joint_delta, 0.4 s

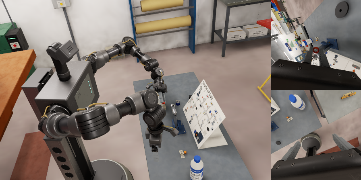R joints 125 27 -121 94 -75 30 152, 553 -258 1075, 0 0 -100, 0 -100 0, 110. L joints 80 65 -107 102 -16 27 118, 525 264 905, 24 -83 -50, 40 55 -73, 21. Torso joints 713. Base. Camera 681 -961 1967, -21 77 -61, 98 17 -12

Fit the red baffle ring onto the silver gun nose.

R498500500501501498501500 L350472559335721702574496 T502 B500500500
